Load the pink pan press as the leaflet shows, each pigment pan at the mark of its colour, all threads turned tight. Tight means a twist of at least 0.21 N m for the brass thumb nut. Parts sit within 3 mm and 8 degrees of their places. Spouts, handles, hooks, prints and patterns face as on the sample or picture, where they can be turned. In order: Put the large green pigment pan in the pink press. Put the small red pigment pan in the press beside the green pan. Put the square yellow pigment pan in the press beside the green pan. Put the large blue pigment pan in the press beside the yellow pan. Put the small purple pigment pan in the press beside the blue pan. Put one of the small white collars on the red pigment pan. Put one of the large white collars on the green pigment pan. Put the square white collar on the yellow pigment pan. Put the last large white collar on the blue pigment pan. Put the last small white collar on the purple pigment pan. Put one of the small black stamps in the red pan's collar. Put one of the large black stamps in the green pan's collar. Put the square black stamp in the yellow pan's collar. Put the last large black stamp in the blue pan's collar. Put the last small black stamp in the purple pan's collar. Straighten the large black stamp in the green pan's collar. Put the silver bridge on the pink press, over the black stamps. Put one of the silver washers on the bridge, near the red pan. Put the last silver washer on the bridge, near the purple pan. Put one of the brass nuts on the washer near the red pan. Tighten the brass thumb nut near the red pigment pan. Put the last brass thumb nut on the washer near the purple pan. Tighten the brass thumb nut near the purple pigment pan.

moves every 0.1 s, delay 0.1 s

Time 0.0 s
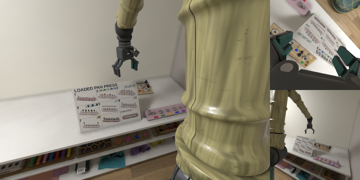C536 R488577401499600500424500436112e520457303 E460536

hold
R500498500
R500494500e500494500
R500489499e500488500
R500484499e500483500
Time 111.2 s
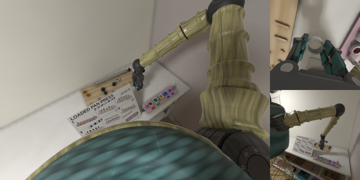C554 R513689395499600500560500420045e595543374 E480554

R552500495e546498480
R552500495e543500479
R552500493e542500477
R552500493e544501474
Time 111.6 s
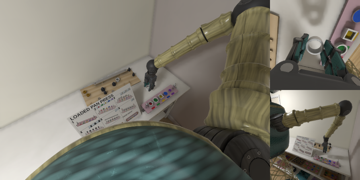C554 R536689393499600500560501420045e616543364 E480554

R552501493e543504472
R551504493e540506472
R548510493e536510474
R541516494e526512481
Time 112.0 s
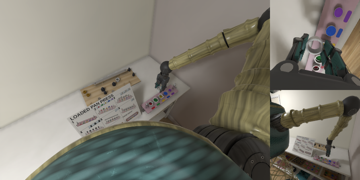C554 R559691390499600500560501420045e635546352 E480554

R527519496e512511492
R513518498e501509501
R503510499e498506503
R500502500e501502500
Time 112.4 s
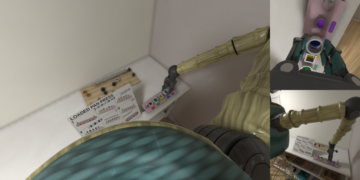C554 R570698389500600500560500420045e638549350 E480554

hold
hold
hold
hold
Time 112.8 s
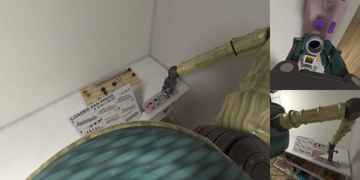C554 R570699389500600500560500420045e638550350 E480554

R498499500
R498499499
hold
hold
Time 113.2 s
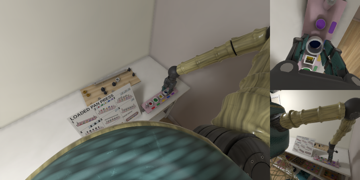C554 R569699389500600500560500420045e638549350 E480554

hold
R499500500
R499502500
R499503500
R499504500
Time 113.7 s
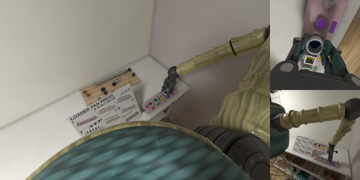C554 R569700389500600500560500420045e637550351 E480554

R499505500
R500505499
R500505499
R499505499
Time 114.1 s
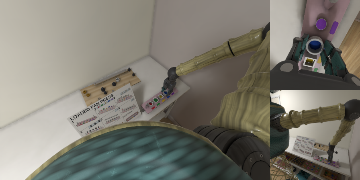C554 R569702389500600500560500420045e636551352 E480554

R499503500
hold
hold
R500501499500500500510
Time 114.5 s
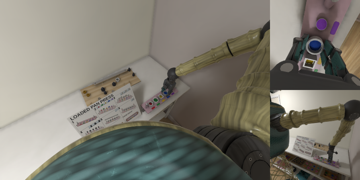C554 R569703389500600500560500420045e635551353 E480554

hold
hold
hold
R498498500
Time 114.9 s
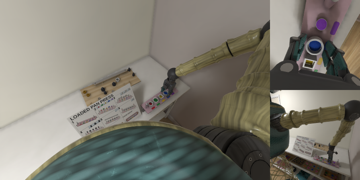C554 R569703389500600500560500420055e635551352 E480554

R496490501
R490482503e500492498
R477478508e491490505
R463480513e476489517
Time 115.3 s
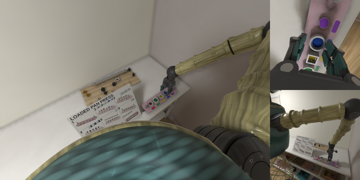C554 R564697391499600500560501420055e633548353 E480554

R454486516e464490525
R450492518500500499491e459493528
R449495518500500500500e455496528
R449495518e455499526
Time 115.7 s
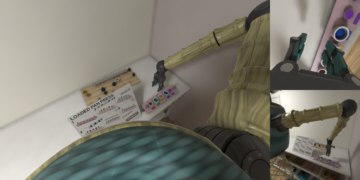C554 R543692398500600500560500420047e616545365 E480554

R450496517e459501522
R449496518e459502520
R449497518e458504519
R450497518e458505517
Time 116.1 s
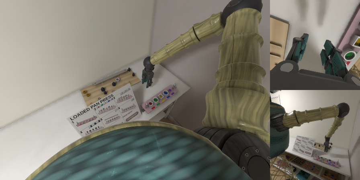C554 R521691406500600500560500420046e597546374 E480554

R450497518e459505515
R450496518e460507513
R450496518e459508512
R450497517e460508510
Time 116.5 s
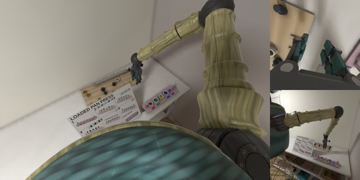C554 R499690414500600499560499420046e578549380 E480554

R449496518e459509509
R450497518e459512508
R449498519e459512506
R451502517e458515505
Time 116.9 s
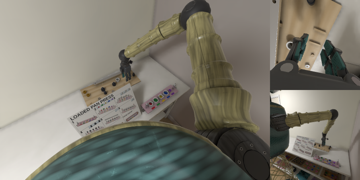C554 R476689422500600499560499420046e560554384 E480554

R454507516e459519504
R460513514e462523503
R474517510e475520501
R487517505e485517501
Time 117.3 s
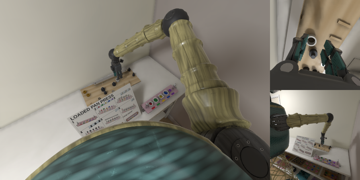C554 R459694428500600499560499420046e545563385 E480554

R497511502
hold
hold
hold
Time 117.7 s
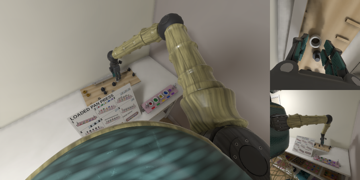C554 R458696428500600500560500420046e543565385 E480554

hold
hold
R502500499
R502500499
hold
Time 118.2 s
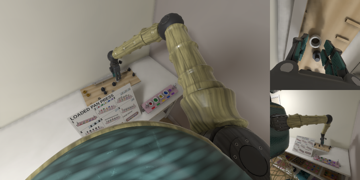C554 R458697428500600500560500420046e543565385 E480554

hold
R500505500
R500510499
R500513499
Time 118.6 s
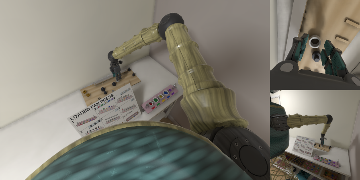C554 R458698428500600500560500420046e543566385 E480554

R500513500
R500511500
R499508500
R499503500
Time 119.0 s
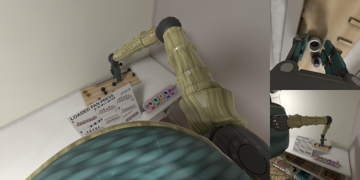C554 R459703428500600500560500420046e541569385 E480554

hold
R500499500500500500485
hold
hold
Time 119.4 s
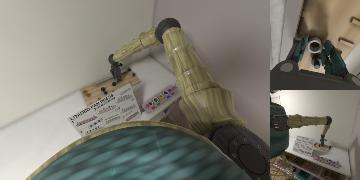C554 R458704428500600500560500420036e541569385 E480554

hold
hold
R500500500500500500492
hold
hold
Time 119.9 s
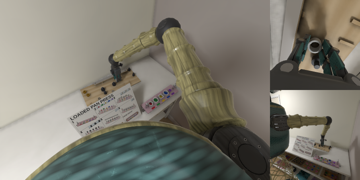C554 R458704428500600500560500420036e541570385 E480554

R506492498
R515485495e519484500
R531483491e532480500
R545486488e540479499
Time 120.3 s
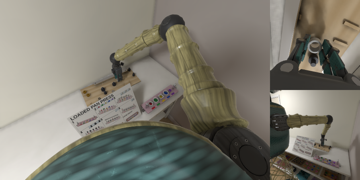C554 R466699426500600500560501420036e549564385 E480554

R553490487e545479497
R554494486e546482495
R554496485e544486494
R554496485e545487492
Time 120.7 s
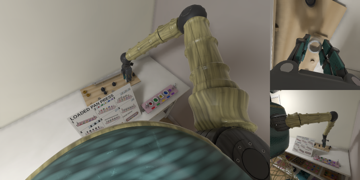C554 R489696420499600500560501420036e569555383 E480554

R554495486e545488490
R555496485e545489488
R554496485e545490486
R553496486e545490484
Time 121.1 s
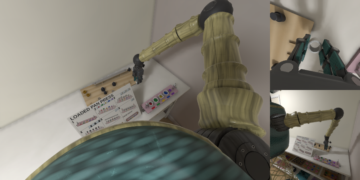C554 R513694414499600500560501420036e589550378 E480554

R553496486e546493482
R554496486e546494480
R554496486e545495478
R553496486500500499500e546497475
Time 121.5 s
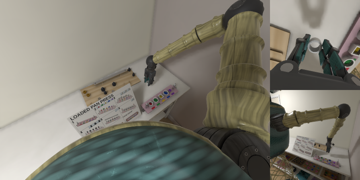C554 R537693409499600500560500420036e610547369 E480554

R554496485e547498472
R553496485e546500470
R554497486e545502468
R553499486e544505466
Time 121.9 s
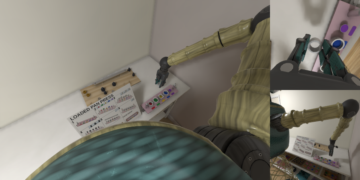C554 R561691403500600500560501420036e631547355 E480554

R550505486e539509468
R544512488e530512474
R529517493e516512487
R513518497
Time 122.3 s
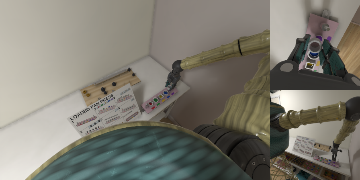C554 R579696398499600500560500420036e644552344 E480554

R504511499
R500503499
hold
hold
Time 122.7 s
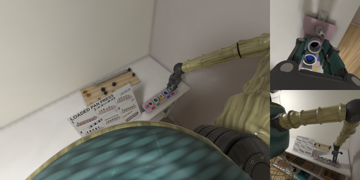C554 R581699397500600500560500420036e644553345 E480554

hold
hold
R498500500
R498499500
